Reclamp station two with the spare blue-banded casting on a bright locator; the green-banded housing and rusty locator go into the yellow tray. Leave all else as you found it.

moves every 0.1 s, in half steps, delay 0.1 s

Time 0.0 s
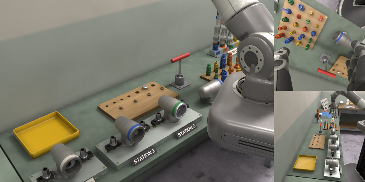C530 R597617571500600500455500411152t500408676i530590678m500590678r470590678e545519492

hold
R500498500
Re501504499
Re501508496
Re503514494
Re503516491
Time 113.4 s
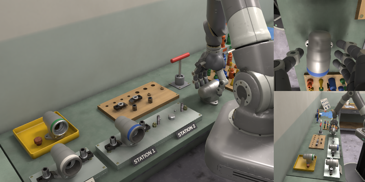C530 R576668540500600500443500582078t500448676i530549678m500549678r470549678e562524477

R500502500t500505500i500495500m500495500r500495500
R500502500t500505500i500495500m500495500r500495500
R500502500t500505500i500495500m500495500r500495500
R499502499t500505500i500495500m500495500r500495500
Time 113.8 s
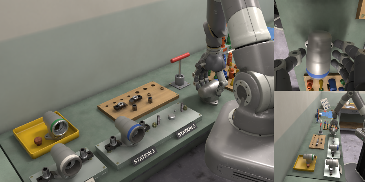C530 R576668540500600500443500582066t500454676i530543678m500543678r470543678e562524478

Rt500505500i500495500m500495500r500495500
Rt500501500i500495500m500495500r500500501
Rt500499500i500495500m500499500r500501500
Ri500495500
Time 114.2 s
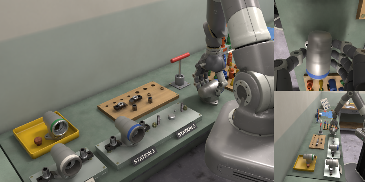C530 R575668540500600500443500582062t500455676i530537678m500540678r470542678e562524477

Ri500495500
Rt500508499i500497499m500496499r500495499
Rt500519496i500493498m500490498r500490498
Rt500528493i500488497m500486497r500486497
R500500500i500487497m500486497r500486498
Rt500527493i500486497m500485497r500485498
hold
R500494500
R500478500
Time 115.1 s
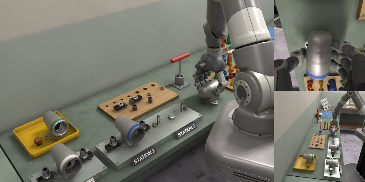C530 R575669540500600500443500582058t500457675i530535678m500539678r470540678e562524477

R500458500500502500500
R499438499500506500500
R491424492500516500500
R473418479500538500500
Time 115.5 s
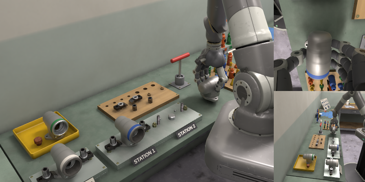C530 R575659540500600500446500584058t500457675i530535678m500539678r470540678e562518470

R454426461500558500500
R436452445499564499500
R425478437499564499500
R419492434500564500500
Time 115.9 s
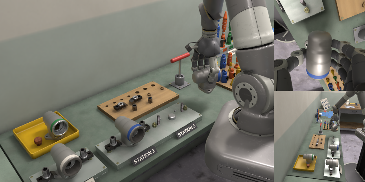C530 R564647530500600500486500599058t500457675i530535678m500539678r470540678e558512454

R421496433499566501500
R422496431497564500500
R421496433497564500500
R418498433500564500500
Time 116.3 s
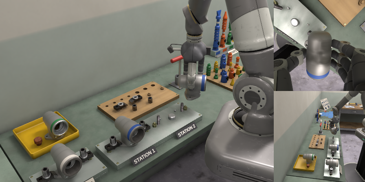C530 R546646516501600500534500594058t500457675i530535678m500539678r470540678e555509443

R423504435500564500500
R431518442499560501500
R445530456499548501500
R470536474499526501500
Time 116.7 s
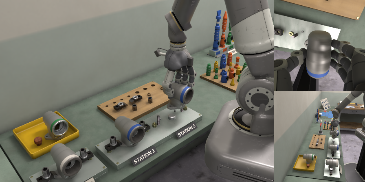C530 R530650502500600500573500569058t500457675i530535678m500539678r470540678e549509438

R490532490
R500514500
R501500501
hold
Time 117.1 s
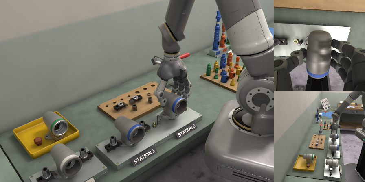C530 R528656500500600499577500563058t500457675i530535678m500539678r470540678e546511440

hold
R501502499503500500500
R503508494504502501500
R503510494
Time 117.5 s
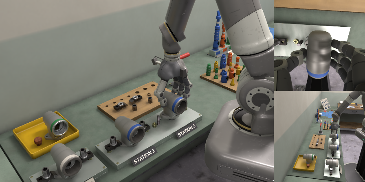C530 R528657500500600501577500563058t500457675i530535678m500539678r470540678e546511439

R501510499
R500512500
R500512500
R500510500
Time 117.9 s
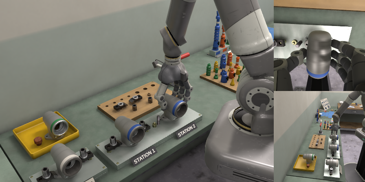C530 R528660500500600501578499563058t500457675i530535678m500539678r470540678e543512441

R501510499
R501506499
hold
hold
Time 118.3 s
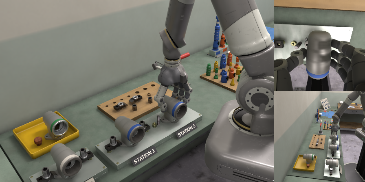C530 R528661500500600501578499563058t500457675i530535678m500538677r470540678e542513442

hold
R503506497t500514498i500493499m500493499r500493499
Rt500501500i500499500m500499500r500499500
Rt500499500i500502500m500501500r500501500
Rt500498500i500503500m500503500r500503500
Rt500497500i500504500m500504500r500504500
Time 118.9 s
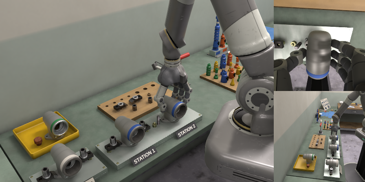C530 R528662500500600501578500563062t500455676i530537678m500540678r470541678e542513442

Rt500493500i500511500m500509500r500508500
Rt500489500i500513500m500510500r500509500
Rt500493500
hold
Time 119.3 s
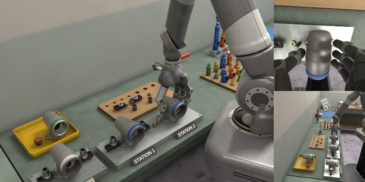C530 R528662500499600501578500563077t500448676i530548678m500548678r470549678e542513442

R500496500
R500484500
R500470500i500501500
R501456499
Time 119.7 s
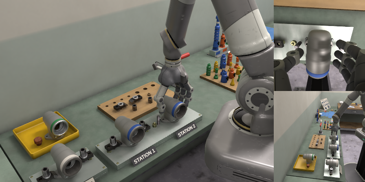C530 R528660500499600501578500563081t500446676i530551678m500551678r470551678e545511440

R501450499
R500452500500500500500
R500462500
R500480500
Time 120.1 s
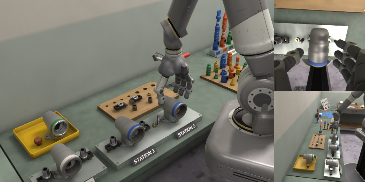C530 R528649500499600502578500563081t500446676i530551678m500551678r470551678e553508435

hold
hold
hold
Ri500502500m500501501r500502500
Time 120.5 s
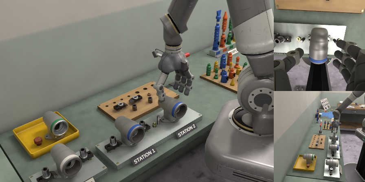C530 R528648499499600501578500563081t500446676i530551678m500551678r470551678e553507435

Rt500492502i500512501m500509502r500512501
Rt500479504i500539498m500522503r500539498
Rt500469502i500560487m500527502r500560487
Rt500471499i500553483m500526499r500553483
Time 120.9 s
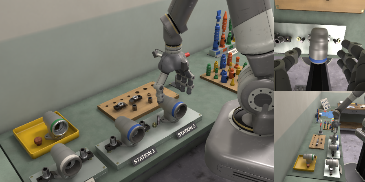C530 R528648499499600501578500563119t500429679i530587677m500571681r470587677e553507435

Rt500482498i500536481m500520497r500536481
Rt500491498i500518487r500517488
Rt500493498r500509493
Rt500496498
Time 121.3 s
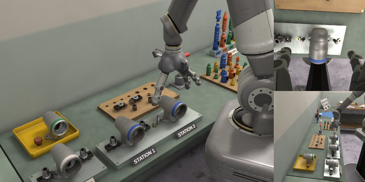C530 R528648499499600501578500563152t500409677i530625657m500590678r470624657e553507435

R496502502500496500500t500503499m500494500
R480506509500486500500t500511500m500488500
R461512518500470500500t500511500m500488500
R441520527500452500500t500510499m500489499
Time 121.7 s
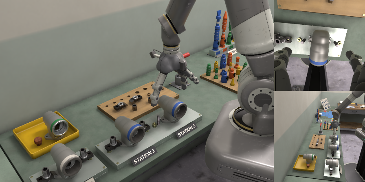C530 R522650502499600501566500575136t500419677i530625657m500578678r470625657e549509437

R426526534500438500500t500508499m500489499
R419528539500432500500t500507500m500489500
R416528539500430500500t500506500m500488500
R413528539500428500500t500507499m500487500
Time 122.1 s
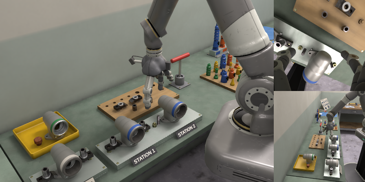C530 R507655509500600500527500596117t500426676i530625657m500566678r470625657e537516446

R413528539500426500500t500507499m500488500
R415528540501428501500t500508499m500488500
R416526539500428503500t500509500m500488500
R417526537500430503500t500509500m500488500
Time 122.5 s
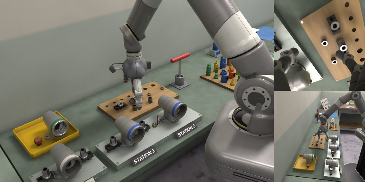C530 R485662519500600499465501594090t500436676i530625657m500549678r470625657e527526457

R424524536501436501500t500510500m500488500
R440520528501450501500t500510500m500488500
R459512519501466501500t500510500m500488500
R482504510501484501500t500510500m500490500
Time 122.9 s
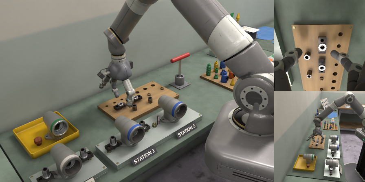C530 R474666524500600499437501578069t500445676i530625657m500537678r470625657e522535464

R496500502t500512500m500495500
Rt500512500m500497500
Rt500512500
Rt500512500
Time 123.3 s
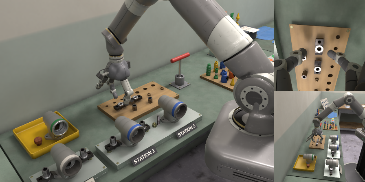C530 R474666524500600500436500577050t500458676i530625657m500531678r470625657e522535464

Rt500501500i500499500m500497500
Rt500506499i500497502m500487497r500498502
R500504500t500504500i500500499m500500501r500500499
R500522500t500507499i500500501m500495499r500499500
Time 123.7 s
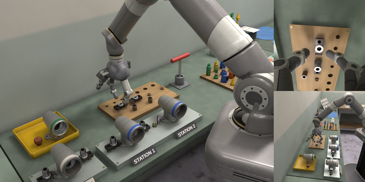C530 R474666524500600500436500577037t500464675i530623658m500524677r470623658e522535465

R500538500t500503500i500502499m500507501r500502498
R500540500r500505496
R500530500t500504501m500497501r500505496
R500516500m500496501
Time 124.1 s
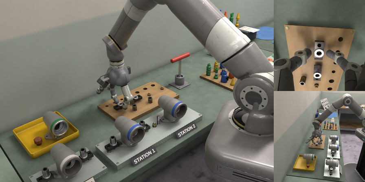C530 R474674524500600500436500577038t500467676i530625657m500529678r470624657e520539467

R500506500t500504500
R500502500t500505500m500494500
R500502500t500505500m500494500
R500504500t500505500m500494500
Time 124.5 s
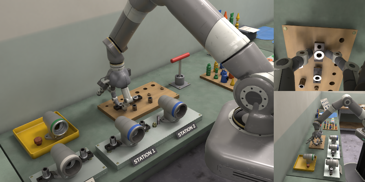C530 R474675524500600500436500577025t500473676i530625657m500521678r470623658e519540467

Rt500505500m500494500
Rt500501500m500498499
Rt500506498i500498502m500489496r500499500
Rt500511496i500494505m500482492r500496504
Rt500514494i500491508m500477490r500492506
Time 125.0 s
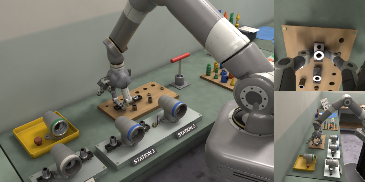C530 R474675524500600500436500577021t500475676i530624658m500519678r470621660e519540467

R500498500i500492507r500492506
R500482500t500514495i500492506r500492506
R500462500i500492506r500492505
R503446497i500494504r500492505
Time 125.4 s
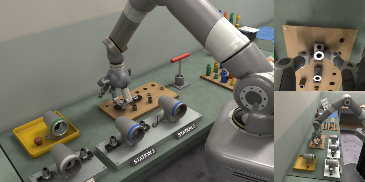C530 R474672524500600500436500577019t500476675i530610669m500518678r470611668e521538466

R511436491r500493504
R529432475r500492504
R549438458
R564460445i500503498r500493503
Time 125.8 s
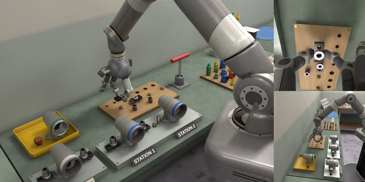C530 R480658519499600500436499577019t500476675i530604673m500518678r470601673e528527459

R573482437r500493503
R576496435
R578500433500502497500
R578500433
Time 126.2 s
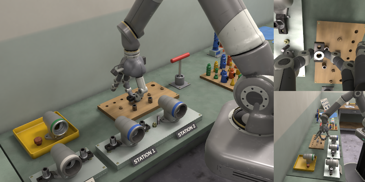C530 R494656507499600500436499577019t500476675i530604673m500518678r470595676e539516450

R575502433499500499500
R569512439
R560524449
R536532468
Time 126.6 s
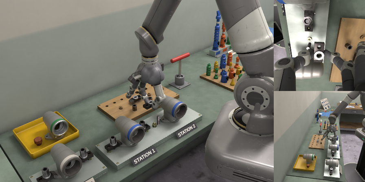C530 R510658493499600501436499577019t500476675i530604673m500518678r470595676e548511444

R515532487
R504520498
hold
R500498500
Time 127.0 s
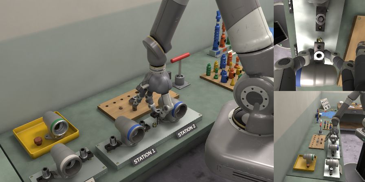C530 R513663490500600500436500577019t500476675i530604673m500518678r470595676e546512445

hold
R500500500
R500502500500500503500
R500506500502500504500
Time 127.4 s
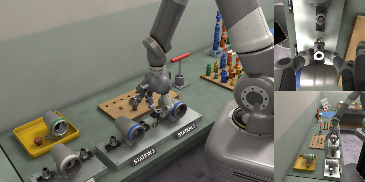C530 R513663490499600500436499577019t500476675i530604673m500518678r470595676e546512446

R500512500
R500516497
R500518497
R500520500
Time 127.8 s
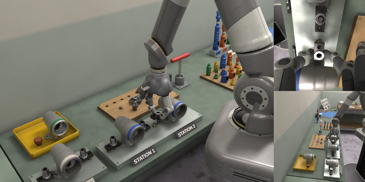C530 R513666490498600501436498577019t500476675i530605673m500518678r470595676e545513448

R500520500
R500518500
R500516500
R500512500
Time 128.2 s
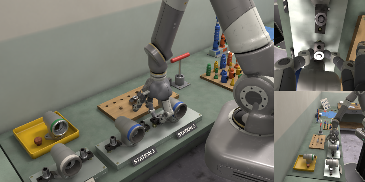C530 R513671490498600501436498577019t500476675i530605672m500518678r470595676e542515450

R500508500
R500506500
hold
R500500500
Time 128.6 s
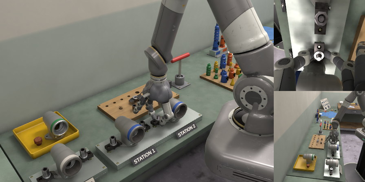C530 R513673490498600501436498577019t500476675i530605672m500518678r470595676e541516451

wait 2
Rt500510497i500502499m500484494
Rt500503499i500501500m500495498
R500498500t500499500m500501500
Rt500498500m500502500
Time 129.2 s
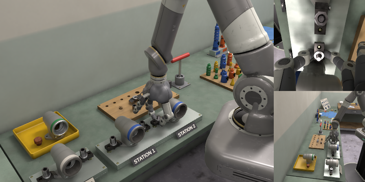C530 R513672490498600501436498577021t500475675i530605672m500520678r470595676e541516451

Rt500497500m500503500
Rt500495500i500502499m500505500r500502499
Rt500491500i500508494m500510500r500515492
Rt500494500i500510493m500508500r500520489
Rt500497500i500515488r500517490
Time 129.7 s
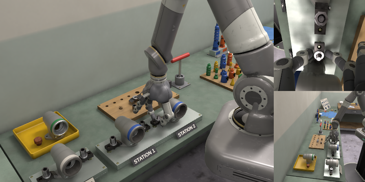C530 R513672490498600501436498577038t500468676i530610669m500529678r470606670e541516451

R500498500r500514490
R501484499i500510492r500512491
R500468500i500506495
R496454504i500504497r500505496
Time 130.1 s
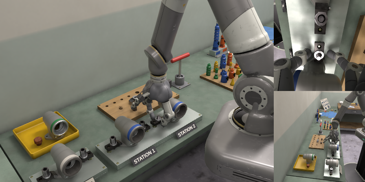C530 R513670490498600501436498577040t500467676i530623659m500530678r470621660e544514449

R488446513
R467448532i500502498r500501499
R445458552
R434478569
